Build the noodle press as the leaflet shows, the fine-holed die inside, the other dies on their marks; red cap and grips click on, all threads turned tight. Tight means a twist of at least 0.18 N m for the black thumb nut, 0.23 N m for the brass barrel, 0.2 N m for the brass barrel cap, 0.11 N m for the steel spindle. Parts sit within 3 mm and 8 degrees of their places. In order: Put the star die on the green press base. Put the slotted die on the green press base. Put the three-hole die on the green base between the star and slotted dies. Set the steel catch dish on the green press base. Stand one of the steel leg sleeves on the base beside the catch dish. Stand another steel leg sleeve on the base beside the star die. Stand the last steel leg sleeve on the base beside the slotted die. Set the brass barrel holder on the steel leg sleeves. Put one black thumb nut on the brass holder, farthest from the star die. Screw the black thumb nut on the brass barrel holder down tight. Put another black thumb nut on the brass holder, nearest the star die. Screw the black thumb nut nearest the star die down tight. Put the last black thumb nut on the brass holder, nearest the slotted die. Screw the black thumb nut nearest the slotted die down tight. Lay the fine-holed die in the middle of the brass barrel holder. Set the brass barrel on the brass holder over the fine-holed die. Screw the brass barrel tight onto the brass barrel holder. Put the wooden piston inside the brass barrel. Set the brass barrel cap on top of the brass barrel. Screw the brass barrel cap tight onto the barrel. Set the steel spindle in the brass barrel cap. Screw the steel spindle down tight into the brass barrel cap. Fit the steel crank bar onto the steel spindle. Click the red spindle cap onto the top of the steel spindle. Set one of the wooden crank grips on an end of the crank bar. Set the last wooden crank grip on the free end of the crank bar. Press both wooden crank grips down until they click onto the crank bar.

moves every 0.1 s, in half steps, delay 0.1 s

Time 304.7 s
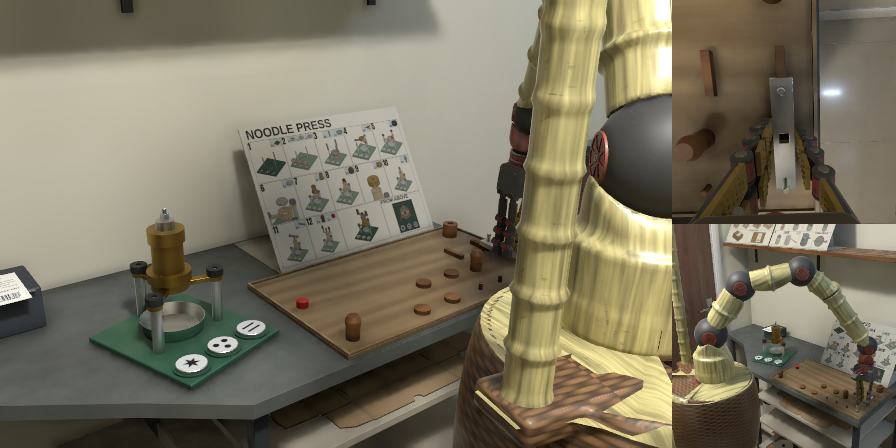C521 R590637574494600507580501560024e588491499

hold
R497470497500502500500
R490446492500506500500
R462424481501514498500
R430426459499520497500
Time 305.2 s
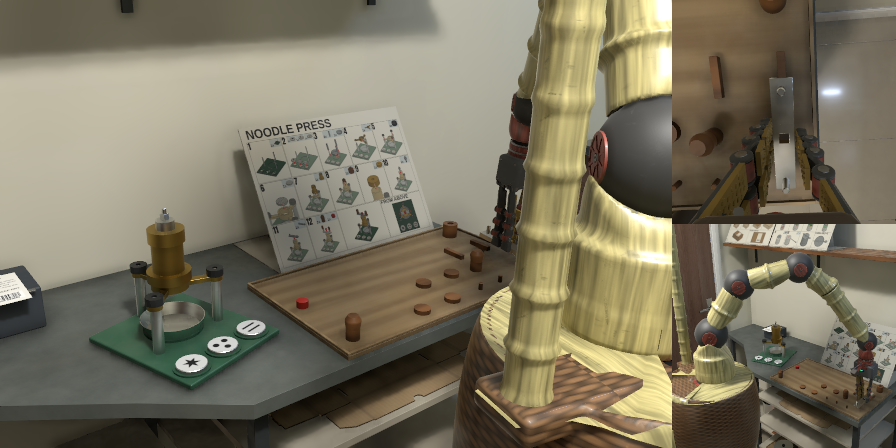C521 R588631573494600507582501558024e588487496

R402434447499524497500
R387446442498526499500
R382454438496526501500
R382456438497526501500
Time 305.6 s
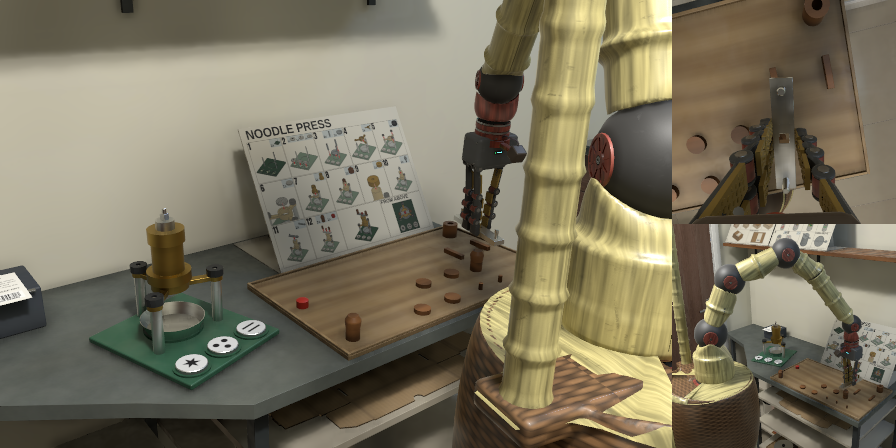C521 R568619563497600507591500542024e577476486

R382458438497526501500
R382458438497526501500
R382456438496526501500
R382456438497528501500
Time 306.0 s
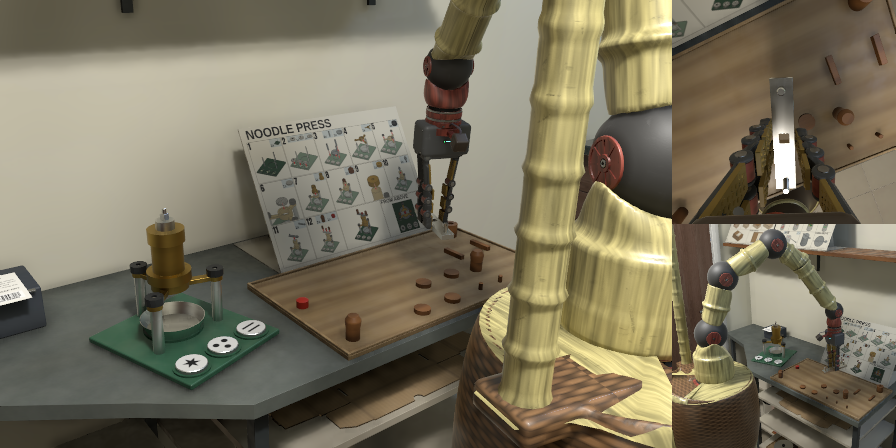C521 R544611551498600506597500525024e565468476

R380458437497528501500
R382458438497526501500
R381458440497526501500
R381458440497526501500
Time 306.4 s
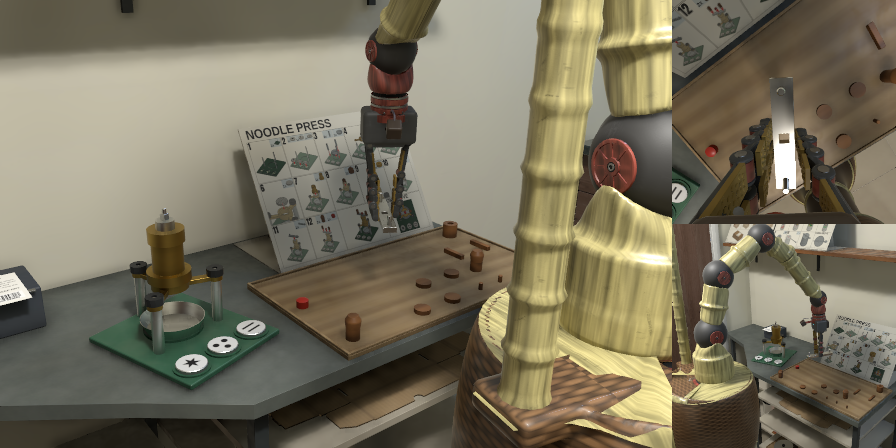C521 R519603538500600506600500506024e555463467

R381458440497526501500
R381456440497526501500
R384456439497528503500
R384458439497528503500
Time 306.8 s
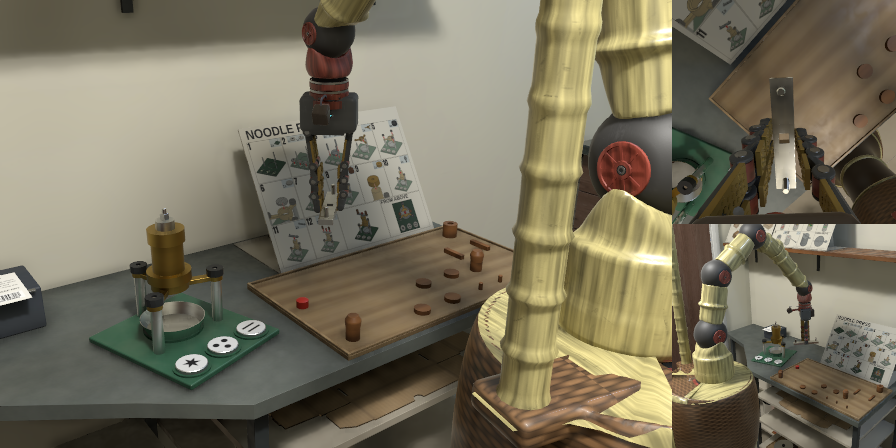C521 R494596526501600504599500487024e546461459

R381458440497526503500
R381458440497526501500
R381458440497526501500
R381458440497526503500
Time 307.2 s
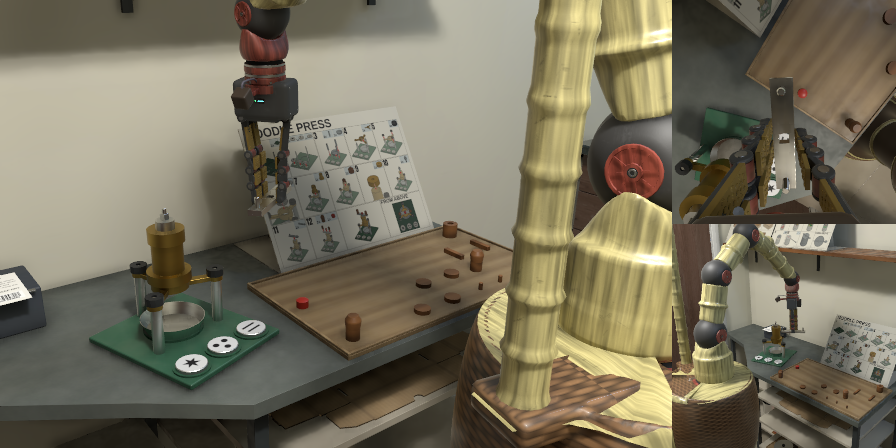C521 R469588513501600503595500468024e536461453

R385460441499526504500
R391462443499526504500
R403470450499522504500
R418478457497518503500
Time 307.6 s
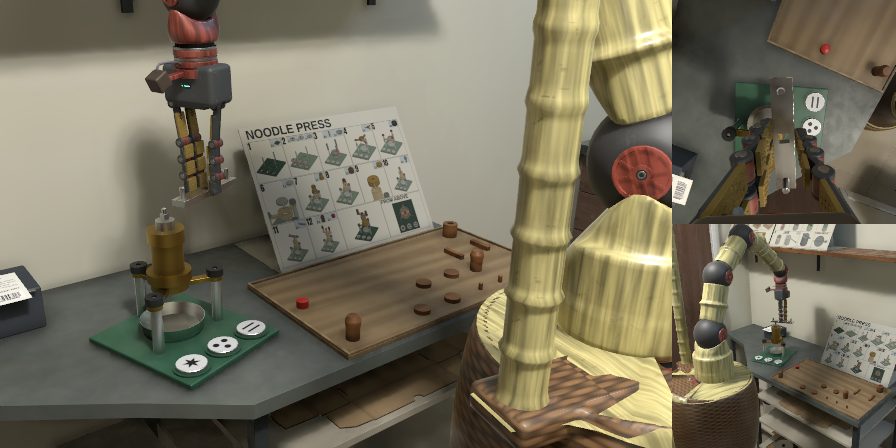C521 R446581501500600501587500452024e526464449

R437490468497514501500
R455500476499510502500
R477512486499506502500
R494516494501504503500
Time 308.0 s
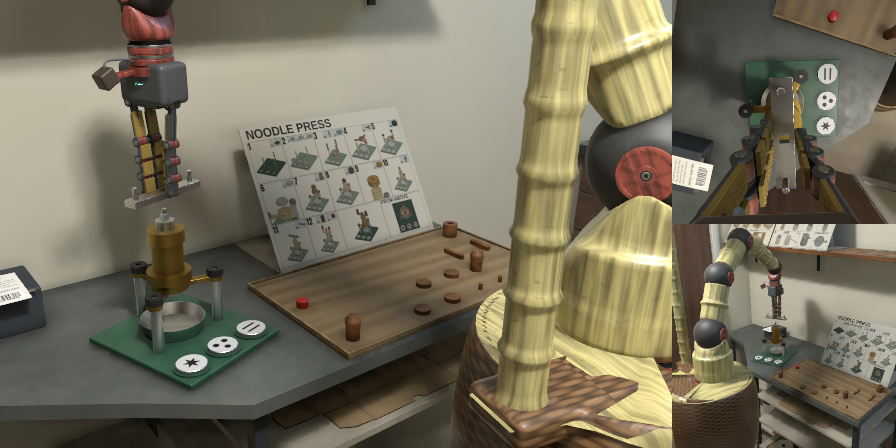C521 R433581495500600500583500444024e518468448

R504512499
hold
hold
hold
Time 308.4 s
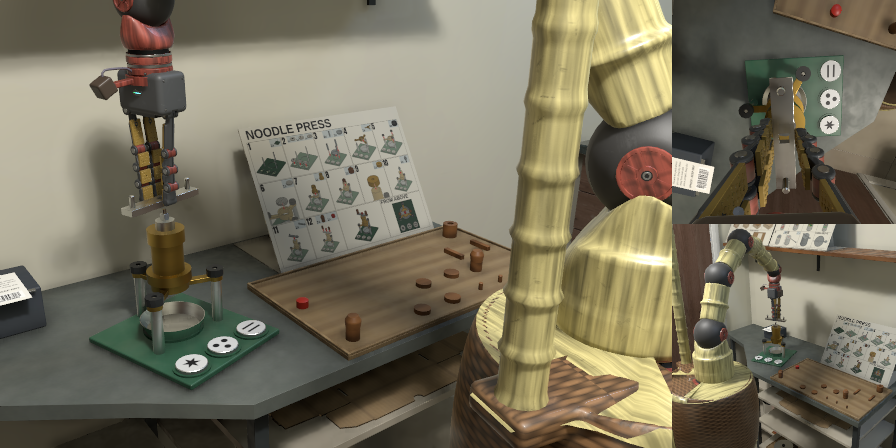C521 R433583495499600501582501443024e517469448

hold
hold
R504494499
R506494500
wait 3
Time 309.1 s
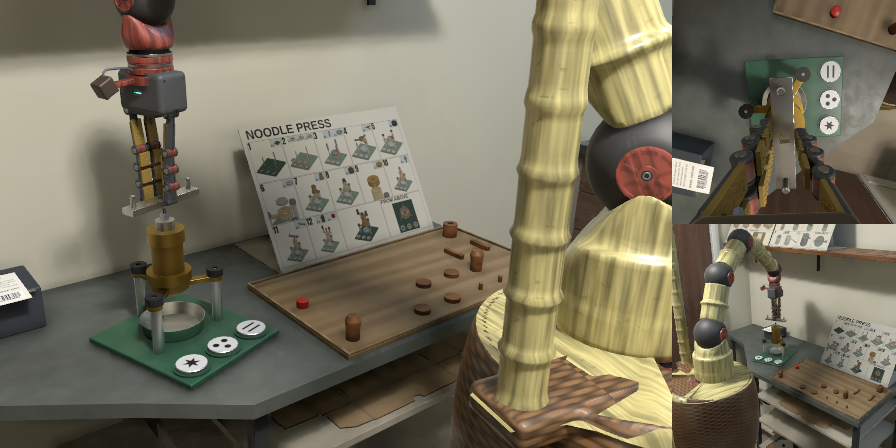C521 R433583495499600501582501443024e517469448

R503498497499500502500
R505502498499498504500
R504504499
R504506499
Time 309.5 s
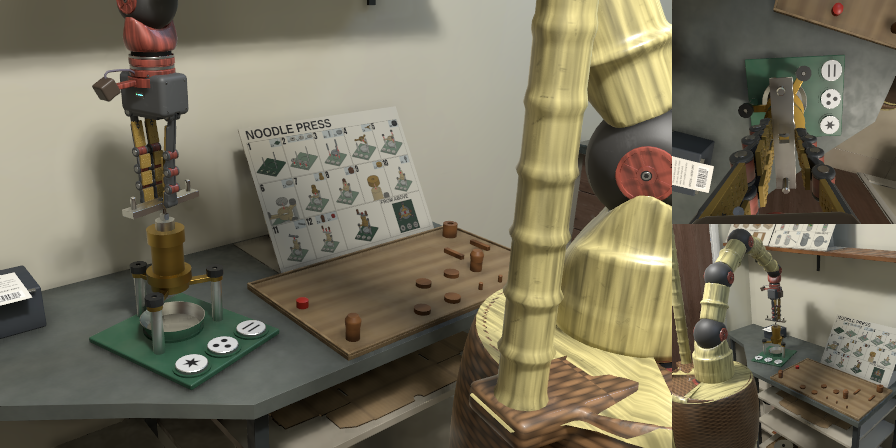C521 R433584495498600500582502443024e518469448

R503510499
R503516499
R503518499
R504514499
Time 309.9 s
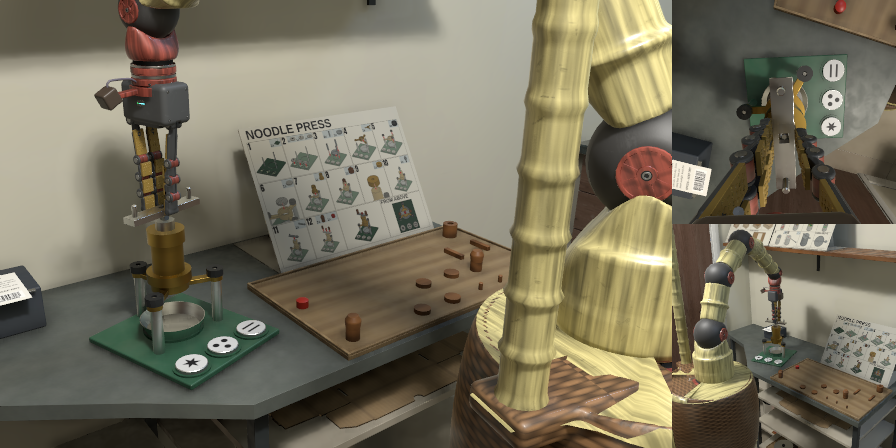C521 R433588495498600500582502443024e517470448

R503508497
hold
hold
R503496499500500500518
hold
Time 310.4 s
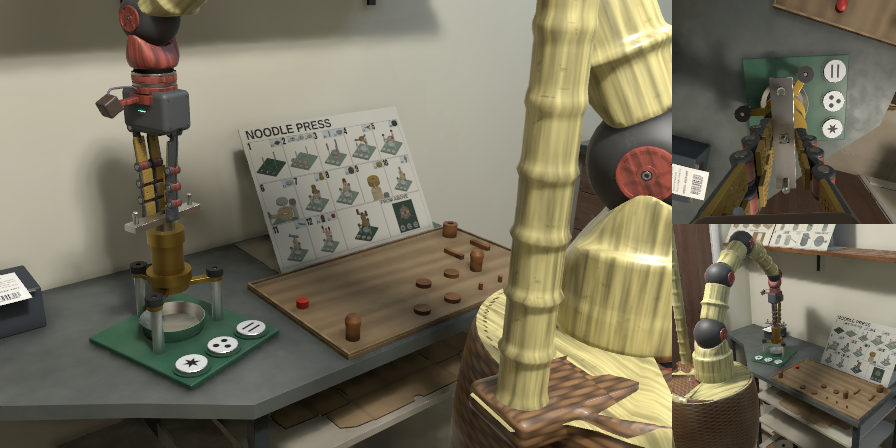C521 R433590495498600500582502443024e516471449

hold
hold
hold
hold
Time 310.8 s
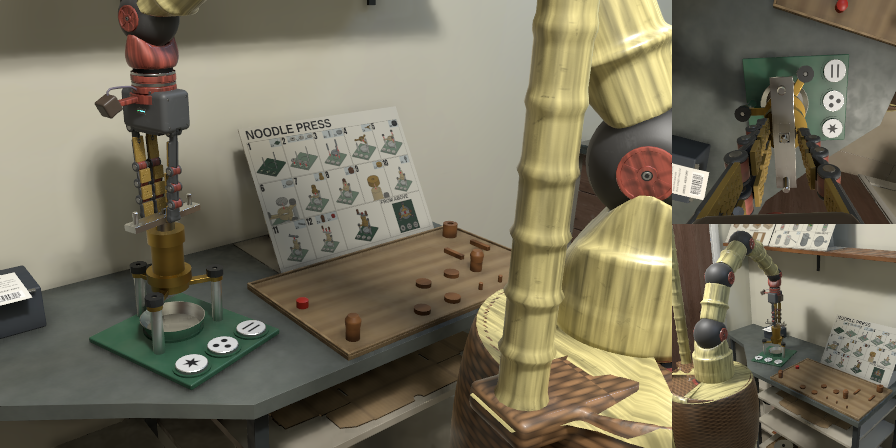C521 R433590495498600500582502443035e516471449

hold
hold
R505484498500502500500
R505460498500504500500
R522442493500508500500
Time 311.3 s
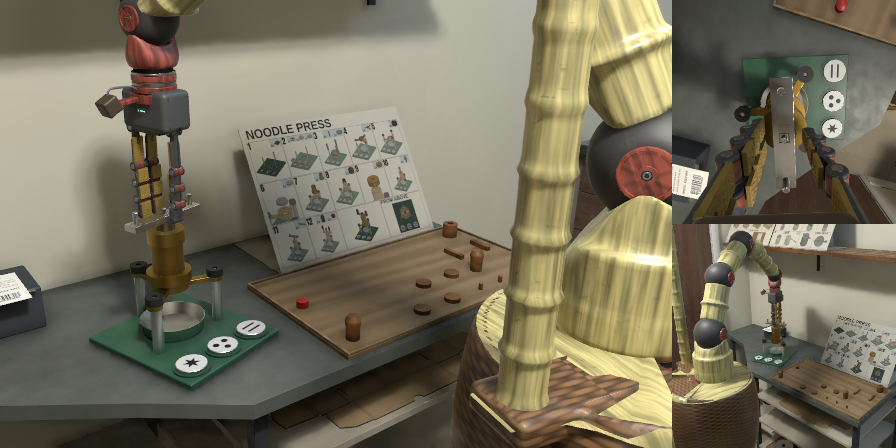C521 R434589495498600500582502443042e516471449

R549442485500512500500
R581460479500516500500
R600484480500518500500
R608518493499520497500
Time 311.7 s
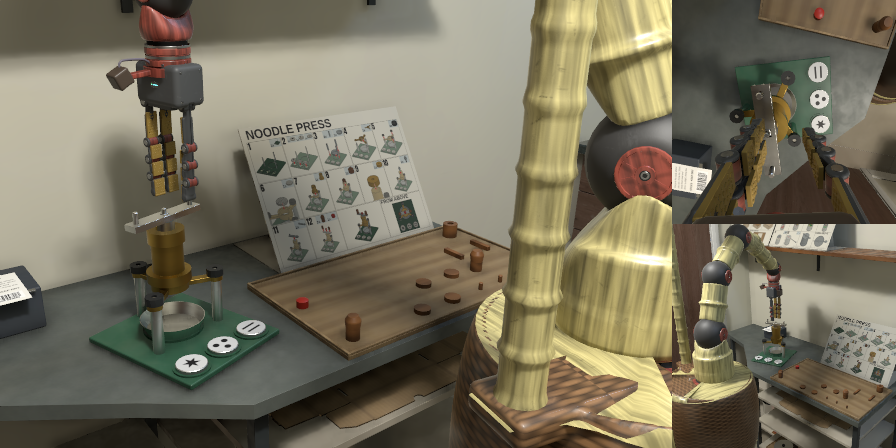C521 R442580493498600501577502437042e525463445

R604550517499520497500
R593574538499522497500
R579586553501522498500
R571590558501522498500
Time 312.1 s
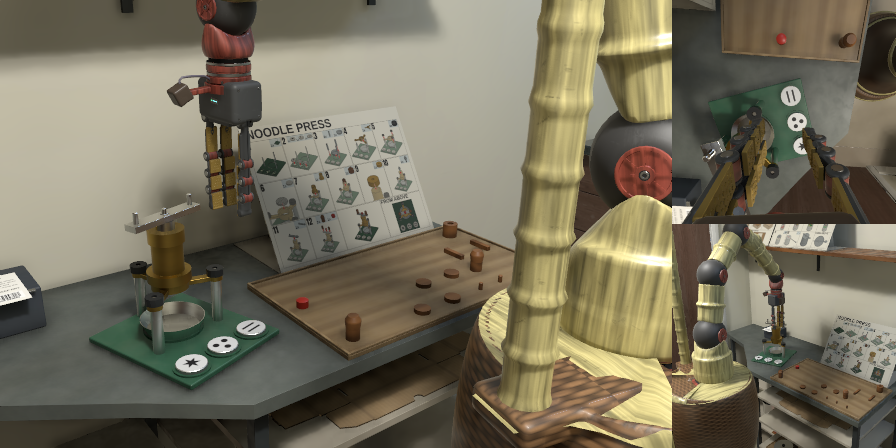C521 R463588495498600500567501426042e534459445

R566592561501522498500
R558588560501520498500
R551582556503518499500
R544572549503516499500
